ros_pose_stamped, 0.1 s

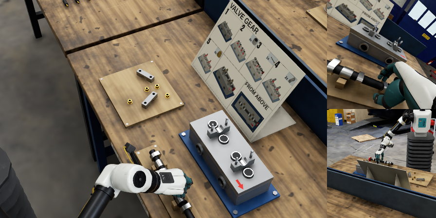R 440 -454 38, 17 0 -99, 83 -54 14, 37, tips 15 21 124, 24 73 125, 6 73 125, -10 40 66, -21 39 60. Base. Camera -86 -862 1197, 49 42 -76, 65 -76 0
pose: {position: {x: 0.4398, y: -0.4544, z: 0.0381}, orientation: {x: 0.873, y: 0.480, z: 0.076, w: 0.041}}
gripper: {position: 0.0373}
thumb: {thumb_x: 0.0152, thumb_y: 0.0205, thumb_z: 0.1243}
index: {index_x: 0.0237, index_y: 0.0727, index_z: 0.1254}
middle: {middle_x: 0.0064, middle_y: 0.0730, middle_z: 0.1252}
ring: {ring_x: -0.0100, ring_y: 0.0402, ring_z: 0.0661}
little: {little_x: -0.0214, little_y: 0.0392, little_z: 0.0597}
base: {forward: 0.0000, left: 0.0000, turn_left: 0.000}

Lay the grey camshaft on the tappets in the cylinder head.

pose: {position: {x: 0.4398, y: -0.4543, z: 0.0382}, orientation: {x: 0.873, y: 0.480, z: 0.076, w: 0.041}}
gripper: {position: 0.0302}
thumb: {thumb_x: 0.0152, thumb_y: 0.0245, thumb_z: 0.1243}
index: {index_x: 0.0237, index_y: 0.0677, index_z: 0.1254}
middle: {middle_x: 0.0063, middle_y: 0.0680, middle_z: 0.1252}
ring: {ring_x: -0.0094, ring_y: 0.0399, ring_z: 0.0660}
little: {little_x: -0.0206, little_y: 0.0393, little_z: 0.0593}
